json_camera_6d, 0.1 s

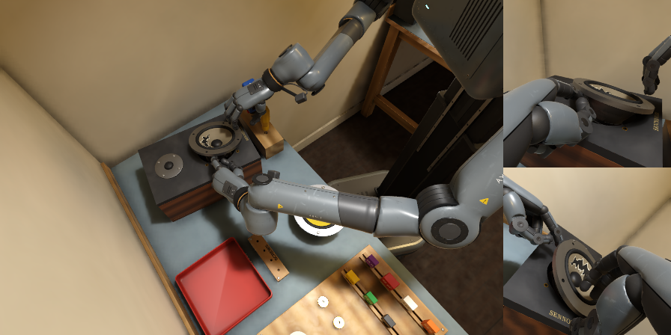R -21 -130 901, -19 55 81, -93 16 -32, 36, tips 16 21 123, 26 73 125, 6 73 125, -15 74 121. L -52 4 881, 10 -28 96, 94 34 0, 0, tips 35 -77 94, 29 -108 122, 6 -40 64, -13 -38 59. Base. Camera 928, -9 -48 -87
{"right": {"position": [-0.021, -0.130, 0.901], "rotation": [0.306, 0.818, -0.487, -0.934, 0.158, -0.321], "gripper": 0.036, "thumb": [0.016, 0.021, 0.123], "index": [0.026, 0.073, 0.125], "middle": [0.006, 0.073, 0.125], "ring": [-0.015, 0.074, 0.121]}, "left": {"position": [-0.052, 0.004, 0.881], "rotation": [0.325, -0.899, -0.293, 0.941, 0.340, 0.002], "gripper": 0.000, "thumb": [0.035, -0.077, 0.094], "index": [0.029, -0.108, 0.122], "middle": [0.006, -0.040, 0.064], "ring": [-0.013, -0.038, 0.059]}, "base": [0.000, 0.000, 0.000]}

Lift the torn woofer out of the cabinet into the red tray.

{"right": {"position": [-0.014, -0.124, 0.896], "rotation": [0.348, 0.811, -0.471, -0.906, 0.161, -0.392], "gripper": 0.036, "thumb": [0.016, 0.020, 0.123], "index": [0.026, 0.074, 0.124], "middle": [0.006, 0.072, 0.124], "ring": [-0.015, 0.074, 0.121]}, "left": {"position": [-0.052, 0.001, 0.877], "rotation": [0.323, -0.901, -0.290, 0.940, 0.340, -0.008], "gripper": 0.000, "thumb": [0.035, -0.078, 0.094], "index": [0.029, -0.112, 0.120], "middle": [0.006, -0.040, 0.064], "ring": [-0.013, -0.038, 0.059]}, "base": [0.000, 0.000, 0.000]}
